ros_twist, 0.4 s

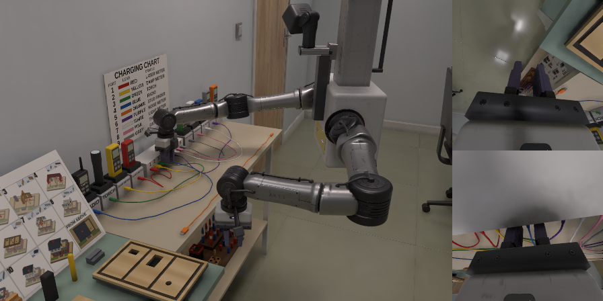R 692 -66 39, -1 0 -100, -36 -93 1, 22. L 400 537 88, -1 -1 -100, 100 -4 -1, 24. Base. Camera 377 1469 768, 4 -91 -41, -100 -5 0

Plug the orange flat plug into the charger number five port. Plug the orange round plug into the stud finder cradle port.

right_twist: {linear: {x: -0.066, y: -0.023, z: 0.067}, angular: {x: -0.01, y: -0.02, z: -0.16}}
right_gripper: {position: 0.022}
left_twist: {linear: {x: 0.000, y: 0.000, z: 0.000}, angular: {x: 0.00, y: 0.00, z: 0.00}}
left_gripper: {position: 0.024}
cmd_vel: {linear: {x: 0.000, y: 0.000}, angular: {z: 0.000}}
